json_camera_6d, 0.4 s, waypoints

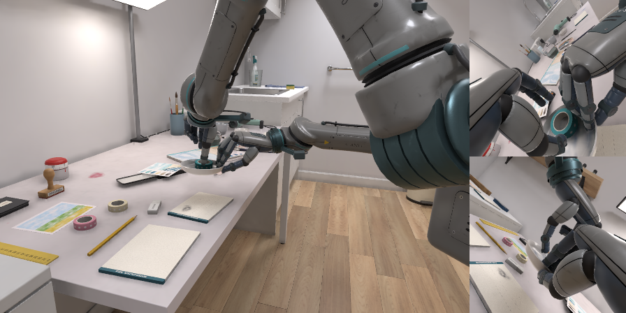R -29 27 812, -67 74 12, -73 -61 -32, 0, tips 16 43 120, 21 57 122, 5 54 123, -12 58 119, -28 54 107. L -76 -13 817, -14 84 53, 7 54 -84, 54, tips 14 -12 122, 24 -80 123, 6 -81 123, -9 -32 78, -18 -32 70. Camera 340, 1 -96 -27
{"right": {"position": [-0.029, 0.027, 0.812], "rotation": [0.169, 0.299, -0.939, -0.727, -0.605, -0.324], "gripper": 0.000, "thumb": [0.016, 0.043, 0.120], "index": [0.021, 0.057, 0.122], "middle": [0.005, 0.054, 0.123], "ring": [-0.012, 0.058, 0.119], "little": [-0.028, 0.054, 0.107]}, "left": {"position": [-0.076, -0.013, 0.817], "rotation": [0.988, 0.078, 0.132, 0.069, 0.542, -0.837], "gripper": 0.054, "thumb": [0.014, -0.012, 0.122], "index": [0.024, -0.080, 0.123], "middle": [0.006, -0.081, 0.123], "ring": [-0.009, -0.032, 0.078], "little": [-0.018, -0.032, 0.070]}}

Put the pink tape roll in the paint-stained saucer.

{"right": {"position": [-0.029, 0.027, 0.811], "rotation": [0.169, 0.300, -0.939, -0.726, -0.607, -0.325], "gripper": 0.000, "thumb": [0.015, 0.063, 0.110], "index": [0.020, 0.045, 0.118], "middle": [0.005, 0.044, 0.118], "ring": [-0.012, 0.055, 0.118], "little": [-0.028, 0.054, 0.107]}, "left": {"position": [-0.127, -0.017, 0.760], "rotation": [0.988, 0.060, 0.144, 0.091, 0.528, -0.844], "gripper": 0.063, "thumb": [0.015, -0.008, 0.122], "index": [0.024, -0.086, 0.123], "middle": [0.006, -0.087, 0.123], "ring": [-0.009, -0.032, 0.078], "little": [-0.018, -0.032, 0.070]}}
